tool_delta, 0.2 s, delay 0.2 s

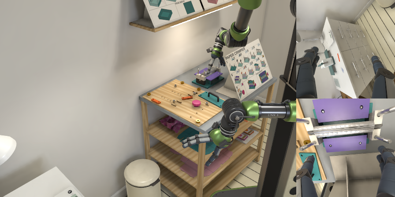R 418 877 1774, 2 100 -2, 73 0 68, 126, tips 0 -85 139, 12 83 141, -12 83 141. L 154 798 856, -76 65 -1, 65 76 1, 126, tips 0 75 145, 12 -74 147, -12 -74 147. Base. Camera 996, -3 52 85, 100 6 0

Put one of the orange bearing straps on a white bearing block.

R498500472500500500500t500500500i500500500m500500500 L500500500500500500500i500500500m500500500 B500500500
